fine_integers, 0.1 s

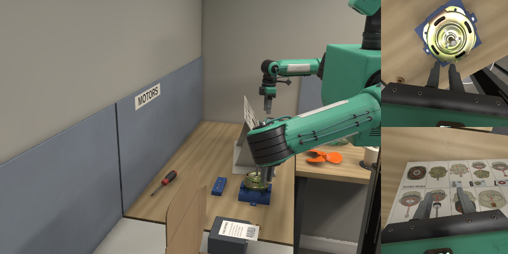R 267 -510 1072, 0 1 -100, 0 100 1, 50. L 362 -28 940, 5 -6 -100, -87 -49 -1, 18. Base. Camera 660 1187 1563, -1 -95 -32, -100 1 0
26680,-51046,107165,-38,31410,103,4993,36151,-2844,93970,26895,-15652,1111,1830,0,0,0

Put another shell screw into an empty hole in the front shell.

26675,-51049,107159,-39,31410,92,4993,38650,-3854,95796,28199,-13309,1121,1830,5,-7,0
